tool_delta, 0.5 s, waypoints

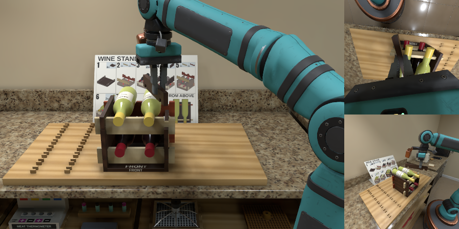R -36 280 924, -1 100 0, -94 -1 -33, 11. Camera 1450, 0 36 93, 100 0 0

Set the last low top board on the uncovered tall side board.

R448460555501499538489
